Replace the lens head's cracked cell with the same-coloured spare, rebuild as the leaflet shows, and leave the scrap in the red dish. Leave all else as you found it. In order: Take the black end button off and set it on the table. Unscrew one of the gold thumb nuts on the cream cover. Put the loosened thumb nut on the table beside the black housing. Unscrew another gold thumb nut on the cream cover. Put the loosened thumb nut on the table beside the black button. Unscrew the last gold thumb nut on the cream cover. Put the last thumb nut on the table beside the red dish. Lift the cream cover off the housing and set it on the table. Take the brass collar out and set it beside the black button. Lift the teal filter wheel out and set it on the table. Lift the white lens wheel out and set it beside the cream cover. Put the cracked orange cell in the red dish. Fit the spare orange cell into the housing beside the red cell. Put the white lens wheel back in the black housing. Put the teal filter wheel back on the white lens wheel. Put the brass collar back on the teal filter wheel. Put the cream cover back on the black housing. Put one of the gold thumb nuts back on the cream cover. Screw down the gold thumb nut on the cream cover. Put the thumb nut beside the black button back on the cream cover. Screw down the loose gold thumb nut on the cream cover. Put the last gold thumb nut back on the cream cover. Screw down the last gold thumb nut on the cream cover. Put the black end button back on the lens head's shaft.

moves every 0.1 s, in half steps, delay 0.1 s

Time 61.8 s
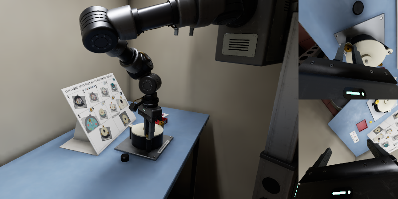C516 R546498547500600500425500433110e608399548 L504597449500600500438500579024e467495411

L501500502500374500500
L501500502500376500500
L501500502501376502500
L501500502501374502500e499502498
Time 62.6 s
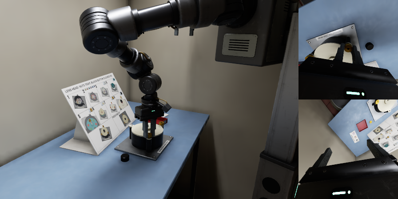C516 R546498547500600500425500433110e608399547 L504597449500600500420500440024e467496410

hold
hold
L500498500500508500500
L502498499500548500500
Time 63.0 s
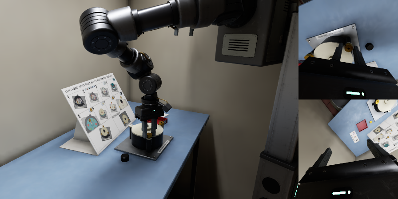C516 R546498547500600500425500433110e608399547 L504597449500600500420500440033e467496410

L502500499500592500500e499498503
L502500499500616500500
L500500500500622500500
L500500500500624500500e498496501
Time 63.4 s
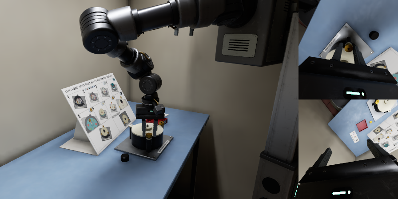C516 R546498547500600500425500433110e608399547 L505597449500600500400500509033e467496410

L500500500500626500500
L498500501501624502500
L500500500501624502500e498496501
L500500500500624500500
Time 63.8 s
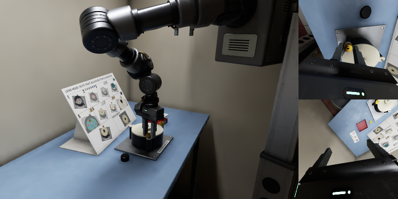C516 R546498547500600500425500433110e608399547 L504597449500600500434499575033e467496410

L500498500500624500500
L500500500498624501500
L502500499501624502500
L500500500500624500500e497494504
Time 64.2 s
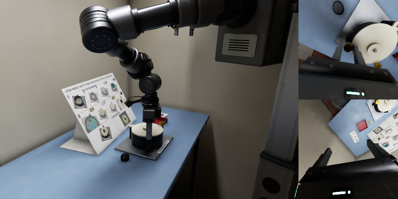C516 R546498547500600500425500433110e608399547 L504597449500600500514500599033e467495411

L500500500500624500500
L501498502500624500500
L502500499500624500500
L500500500500624500500e501500502
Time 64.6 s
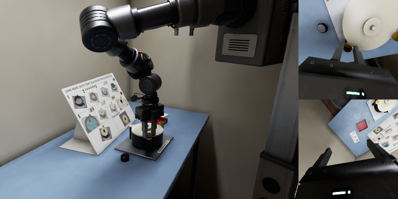C516 R546498547500600500425500433110e608399547 L505597449500600500589500545033e467495411

L500500500501624502500
L500498500501624502500e499496503
L500500500500624500500
L500500500500624500500
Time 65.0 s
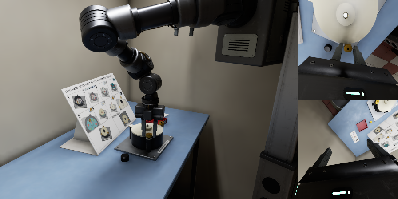C516 R546498547500600500425500433110e608399547 L504597449500600501596500471033e467495411

L500500500500624500500e499496503
L500498500498624501500
L500500500500616500467
L502500499500576500500
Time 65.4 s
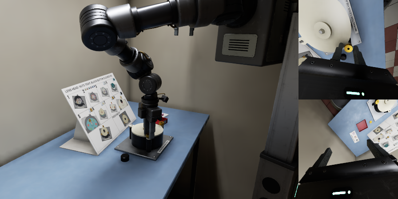C516 R546498547500600500425500433110e608399547 L504597449500600500541500409033e466494412

hold
hold
L501500502500500500500
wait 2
L501498502500452500500
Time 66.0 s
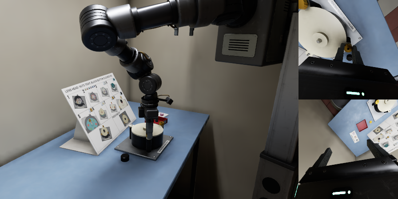C516 R546498547500600500425500433110e608399547 L504597449500600500519500402024e466494412

L501498502500402500500e499498503
L501498502500376500500
L501498502500374500500
L500498500500374500500e501502497
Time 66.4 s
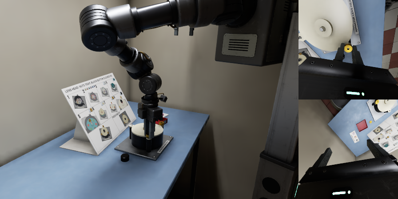C516 R546498547500600500425500433110e608399547 L504597449500600500566500425024e466494412

L500498500500374500500
L500498500502374499500e503498501
L501498502502374499500
L501498502500374500500
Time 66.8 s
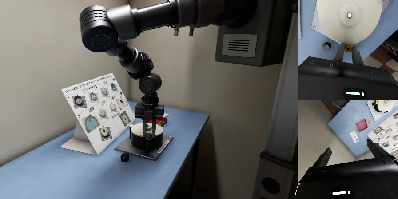C516 R546498547500600500425500433110e608399547 L504597449500600500600500502024e466495412

L503498501500374500500
L503498501500374500500e499500498
L503498501502374499500
L503498501502374499500
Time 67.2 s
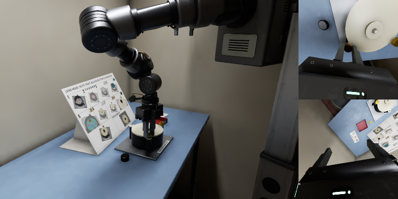C516 R546498547500600500425500433110e608399547 L504597449500600500553500585024e467495411

L503498501502376499500e502500499
L503498501502374499500
L503498501502374499500
L503498501502372499500
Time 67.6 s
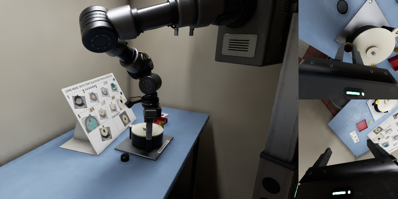C516 R546498547500600500425500433110e608399547 L504597449500600500480500598024e467495411

L503498501502374499500e501498497
L501498502502374499500
L501498502502374499500
L501498502500374500500
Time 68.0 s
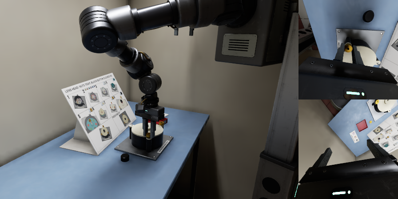C516 R546498547500600500425500433110e608399547 L504597449500600500412500547024e467495411

L501498502500374500500e501502502
L501498502500374500500
L501498502502382499500e502498499
L501500502502422499500
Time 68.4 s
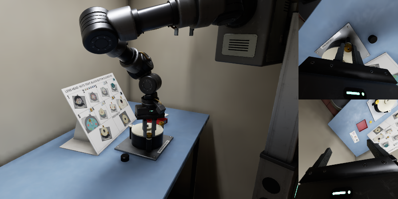C516 R546498547500600500425500433110e608399547 L504597449500600500407500462024e467496410

L501500502500468500510
L501500502500494500509
hold
hold
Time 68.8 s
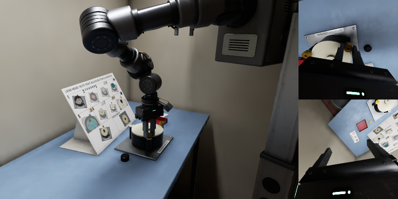C516 R546498547500600500425500433110e608399547 L504597449500600500426500433032e467496411

L500498500500508500500
L500498500500548500500
L500500500500594500500
L502500499500620500500e501500502
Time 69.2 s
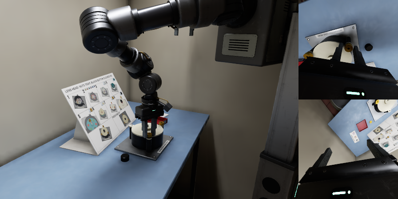C516 R546498547500600500425500433110e608399547 L504597449500600500413500450033e467496410

L500500500500626500500
L500500500500626500500e499496503
L500500500500626500500
L500500500501626502500
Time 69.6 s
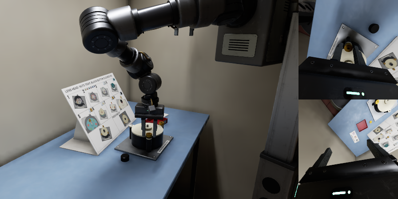C516 R546498547500600500425500433110e608399547 L504597449500600500403500523033e467496410

L502500499501626502500e499498503
L502500499500626500500
L500498500498626501500
L500498500500626500500
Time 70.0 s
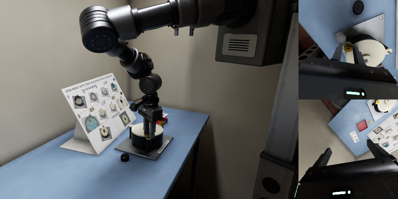C516 R546498547500600500425500433110e608399547 L505597449500600501456500590033e467495411

L500500500500624500500e499496503
L500500500500626500500
L500500500501626502500
L500500500501626502500
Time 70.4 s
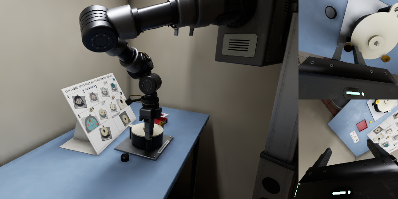C516 R546498547500600500425500433110e608399547 L504597449500600500541500591033e467495411

L500500500500626500500e497494504
L500500500500626500500
L500500500500626500500
L502500499498626501500
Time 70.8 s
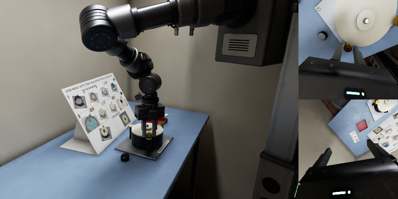C516 R546498547500600500425500433110e608399547 L504597449500600501596500528033e466494411

L500498500500624500500
L501498502500626500500e499498503
L500500500500628500500
L500500500501626502500e498494505
